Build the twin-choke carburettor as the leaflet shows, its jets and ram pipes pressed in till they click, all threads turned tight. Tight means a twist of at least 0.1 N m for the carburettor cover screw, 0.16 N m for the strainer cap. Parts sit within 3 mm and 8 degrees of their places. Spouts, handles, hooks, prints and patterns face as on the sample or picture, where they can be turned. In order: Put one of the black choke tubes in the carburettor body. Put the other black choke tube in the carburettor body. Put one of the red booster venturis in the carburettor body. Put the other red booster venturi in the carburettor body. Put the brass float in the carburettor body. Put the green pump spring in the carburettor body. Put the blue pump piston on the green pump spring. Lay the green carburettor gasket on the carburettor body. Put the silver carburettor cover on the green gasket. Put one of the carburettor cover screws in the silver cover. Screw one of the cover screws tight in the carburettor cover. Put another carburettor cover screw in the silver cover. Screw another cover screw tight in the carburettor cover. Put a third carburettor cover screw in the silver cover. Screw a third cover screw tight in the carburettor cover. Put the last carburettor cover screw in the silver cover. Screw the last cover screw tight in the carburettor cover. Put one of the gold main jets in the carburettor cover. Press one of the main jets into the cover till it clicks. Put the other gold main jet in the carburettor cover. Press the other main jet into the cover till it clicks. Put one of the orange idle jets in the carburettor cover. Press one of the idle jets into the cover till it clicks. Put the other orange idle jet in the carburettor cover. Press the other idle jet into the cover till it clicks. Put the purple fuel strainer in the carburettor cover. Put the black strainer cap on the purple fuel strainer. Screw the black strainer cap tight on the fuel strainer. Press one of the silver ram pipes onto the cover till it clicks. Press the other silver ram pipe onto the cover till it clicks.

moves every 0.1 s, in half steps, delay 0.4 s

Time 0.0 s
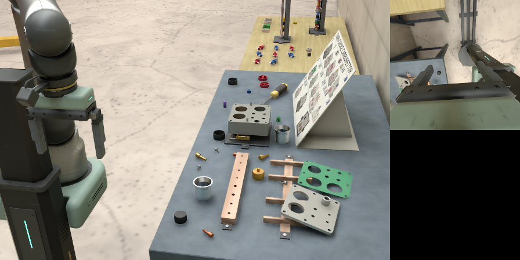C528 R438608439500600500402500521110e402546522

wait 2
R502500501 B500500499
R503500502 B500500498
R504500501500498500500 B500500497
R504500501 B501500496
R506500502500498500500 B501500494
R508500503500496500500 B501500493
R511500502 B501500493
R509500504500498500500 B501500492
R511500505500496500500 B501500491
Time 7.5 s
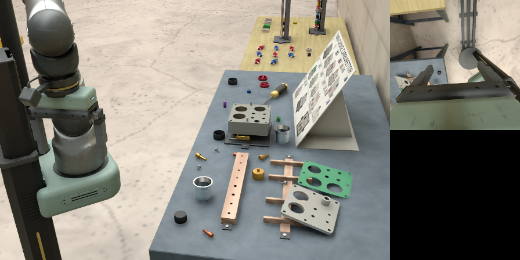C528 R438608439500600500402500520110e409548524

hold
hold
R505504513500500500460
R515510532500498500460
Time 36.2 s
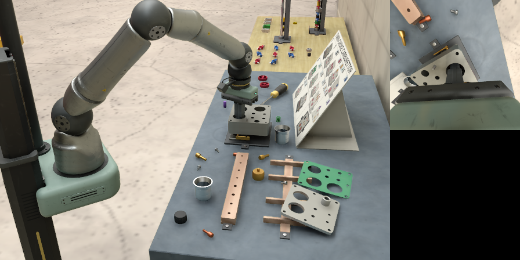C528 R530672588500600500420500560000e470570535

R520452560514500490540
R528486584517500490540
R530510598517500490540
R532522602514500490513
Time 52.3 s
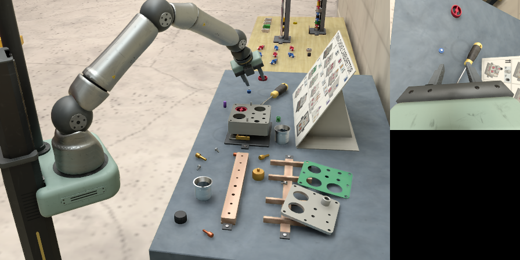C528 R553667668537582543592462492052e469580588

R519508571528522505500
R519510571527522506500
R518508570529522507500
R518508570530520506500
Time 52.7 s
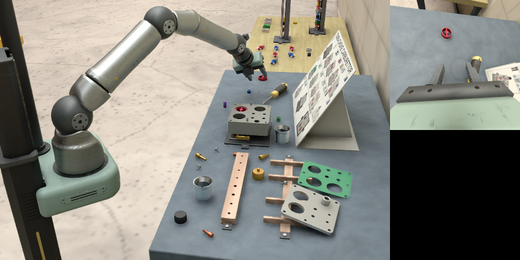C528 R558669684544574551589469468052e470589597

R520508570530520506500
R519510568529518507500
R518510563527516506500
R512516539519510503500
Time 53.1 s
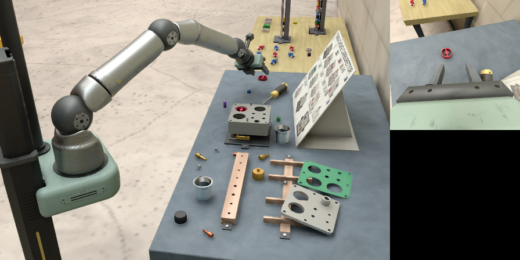C528 R562671700550564558583482448052e471600606

R504522519509504501500
R502512504
hold
hold
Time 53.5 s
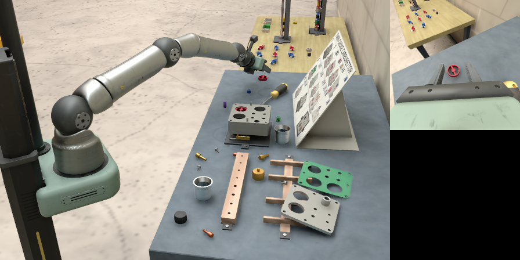C528 R566673714555554563576498435052e471618614

hold
R500514500
R499524502
R501524503
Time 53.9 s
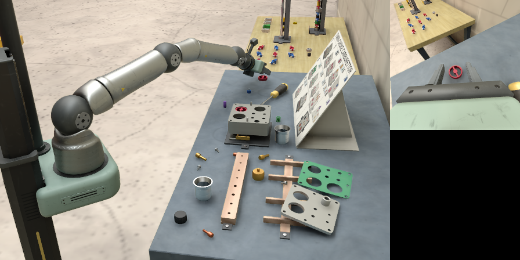C528 R566676715556553564576500434052e471623616

R499514502
R500512500
R500510500
hold
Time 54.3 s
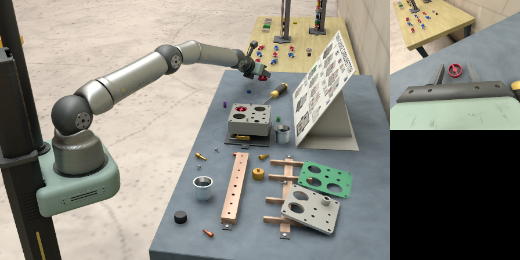C528 R566679715556553564576500434052e472624616

R500502500
R500502500500500500480
hold
R500500500
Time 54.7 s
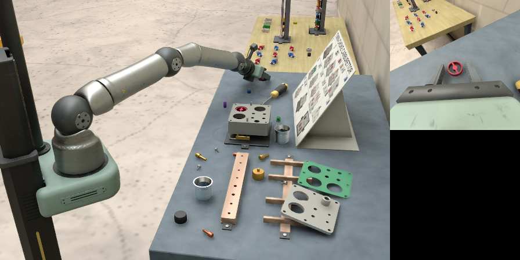C528 R566681715556553564576500434052e472626616

hold
hold
R500500500500500500490
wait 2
R500486500
R500468500499500502500
R497440493494500505500
R495426482489498509500
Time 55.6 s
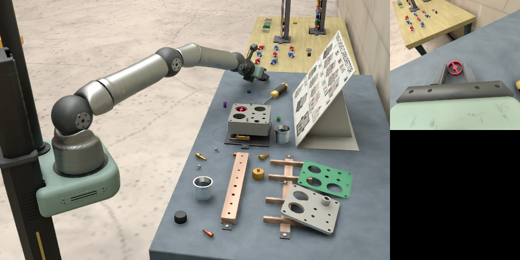C528 R566682715556553564576500434038e472627616

R486438449484498513500
R477464417480498515500
R471476400482496516500
R470484398483496515500
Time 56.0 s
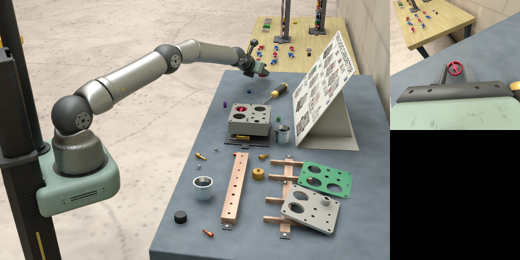C528 R566677715555554564576500435038e471622616

R471488396484498513500
R470488398485498512500
R470490398486496510500
R472490399490496508500
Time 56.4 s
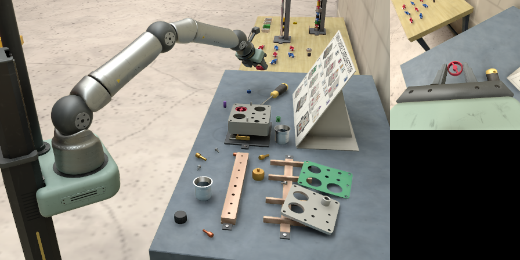C528 R562664699547568556577500436038e469600609

R472488399494498505500
R474490400495498504500
R474490400499498502500
R475490401503496499500
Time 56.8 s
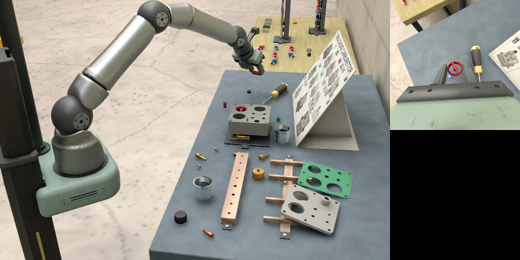C528 R555662677540577550578500438038e465582596

R475490401505496496500
R474490403508498496500
R475490405509498494500e487468402
R478490405510496492500e486476399
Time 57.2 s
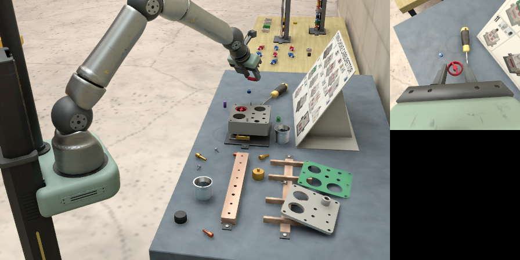C528 R548659655537580548579500439038e461569581

R478492408513496492500e488484397
R480492409513498492500e486492396
R478492408514498490500e481494400
R478492405516496491500e471492418
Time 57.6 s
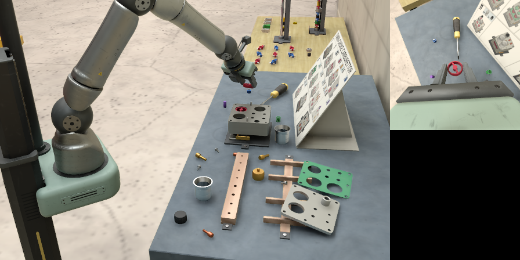C528 R542657633539575553580500440038e458561560

R477490402517496490500e463490436
R478492405515498488500e460490451
R482506420512498489500
R486526439510496492500
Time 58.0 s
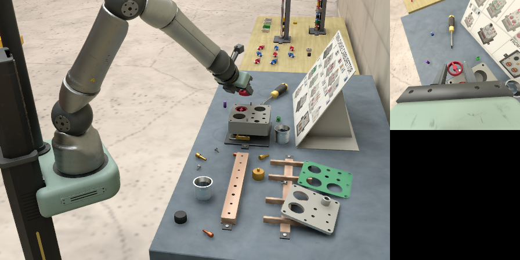C528 R537655613543567560581500442038e454558538

R492536466507498497500
R496532488
R500522500
hold
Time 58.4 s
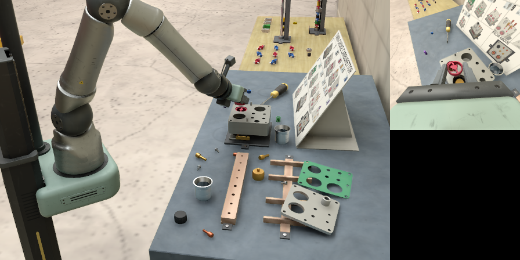C528 R531654593547556568582499443038e447556526

hold
hold
R502502501504498498500
R502504501508498496500
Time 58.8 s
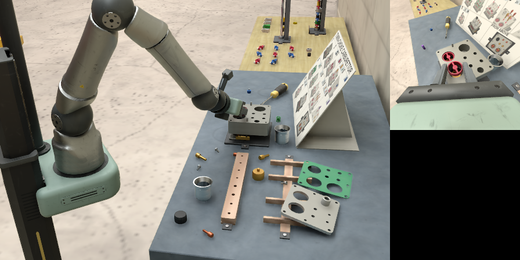C528 R530661588547553570583500444038e450560521

R503508499
R500510500
hold
hold
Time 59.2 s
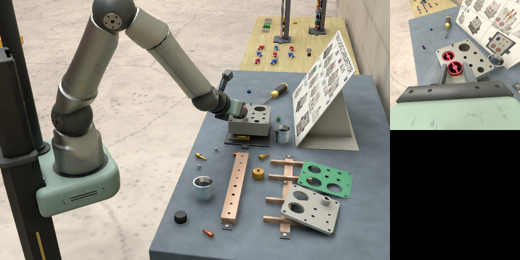C528 R530661589547552571583500445038e451561520

hold
hold
R497500501
R497502501
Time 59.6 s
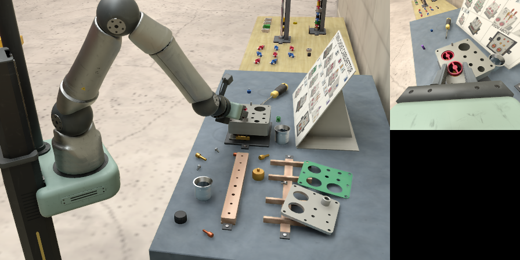C528 R531662589548550572583500445038e453562519

R499504502
R500504500
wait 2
R500504500500498500510
R500502500500498500508
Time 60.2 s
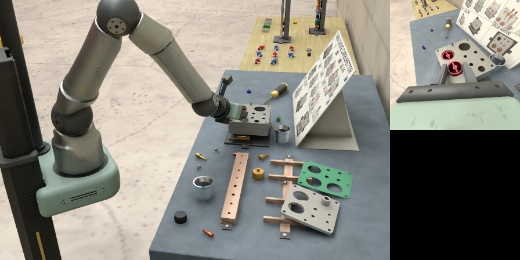C528 R530663589548550572583500445038e453562519

hold
hold
hold
hold
R499500502487500508500
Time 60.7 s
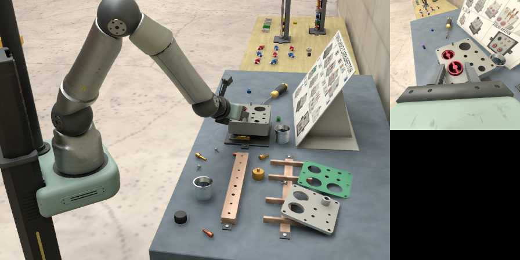C528 R530663589547550573584500446046e454563518

R499500502474500516500
R497498501470500519500
R501496498472500517500
R501496498472502517500
R500498500472502520500
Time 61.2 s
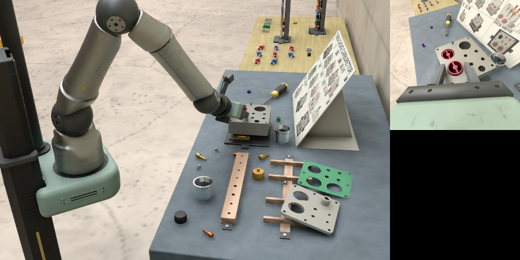C528 R530663589545557569584500446046e453561520

R500498500472500520500
R499498497470500519500
R498498499470500519500
R500496500470500519500
